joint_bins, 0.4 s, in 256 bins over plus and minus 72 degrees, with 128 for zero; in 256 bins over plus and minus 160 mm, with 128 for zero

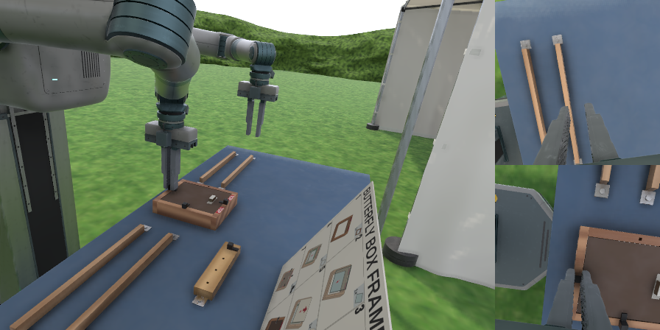R joints 93 2 -115 123 -102 68 33, 362 54 53, 0 0 -100, 100 -1 0, 10. L joints 81 69 -84 121 86 -90 -38, 487 383 148, 0 0 -100, 100 0 0, 23. Torso joints 655. Base. Camera 769 -612 434, -26 89 -37, 94 32 10

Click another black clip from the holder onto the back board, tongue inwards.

130 128 128 129 129 127 129 0 128 128 128 129 128 128 129 46 129 128 128 128
